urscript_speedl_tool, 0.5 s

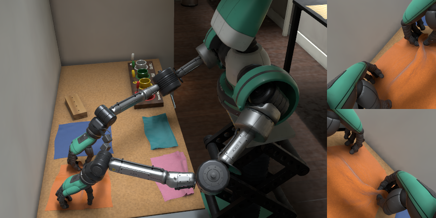R -312 949 1033, -2 100 0, -94 -2 -34, 7, tips 16 42 120, 21 65 125, 4 64 124, -12 64 122, -28 65 109. L -297 948 866, 0 100 0, 99 0 -15, 62, tips 14 -9 124, 21 -80 125, 4 -92 125, -12 -78 122, -28 -79 109. Base. Camera 1763, -1 56 83, 100 1 0

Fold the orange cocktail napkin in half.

speedl(in_tool([0.001, 0.001, 0.000, 0.00, 0.00, 0.00]), a=5) # right
rq_move(255) # right
set_thumb([0.000, 0.011, -0.003]) # right
set_index([0.000, -0.012, -0.003]) # right
set_middle([0.000, -0.011, -0.002]) # right
set_ring([0.000, -0.010, 0.000]) # right
set_little([0.000, -0.012, 0.000]) # right
speedl(in_tool([0.000, 0.000, -0.001, 0.00, 0.00, 0.00]), a=5) # left
rq_move(206) # left
set_thumb([0.003, -0.033, -0.007]) # left
set_index([0.000, 0.028, -0.002]) # left
set_middle([-0.001, 0.020, -0.001]) # left
set_ring([0.000, 0.017, 0.000]) # left
set_little([0.000, 0.015, 0.000]) # left
set_base([0.000, 0.000, 0.000])
